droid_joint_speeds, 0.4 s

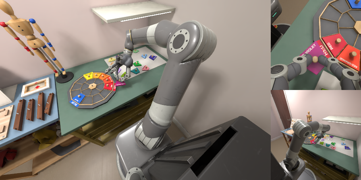R joints 72 24 64 103 -23 103 -67, 462 -31 87, -23 54 -81, 91 42 3, 11, tips 0 -20 176, 30 109 169, 0 14 178, -30 110 168. Torso joints 514. Base. Camera 4 118 556, 52 -32 -79, -52 -85 0

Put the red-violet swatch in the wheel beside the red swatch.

[-0.76, 0.32, 0.14, -0.24, -0.64, 0.46, -0.39, 1.00, 0.000, 0.000, 0.000, 0.000, 0.000, 0.000, 0.000, 0.003, 0.002, 0.000, 0.000, 0.000, 0.000, 0.000, 0.000, 0.000]
